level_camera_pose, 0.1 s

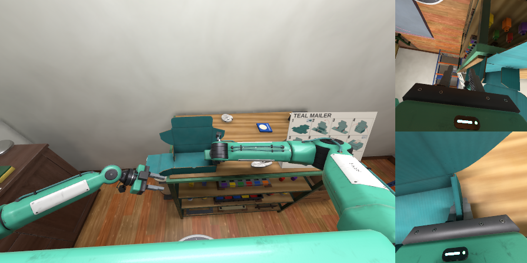R 88 627 424, -2 88 47, 100 -1 6, 9. L -166 599 261, 82 57 7, -8 -1 100, 40. Base. Camera 661, 0 71 71, 100 0 0
R522657356498588547600499506009 L458650315582557507492499600040 B500500500

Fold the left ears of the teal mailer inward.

R522657356499587549600498505008 L456650323582557507492499600045
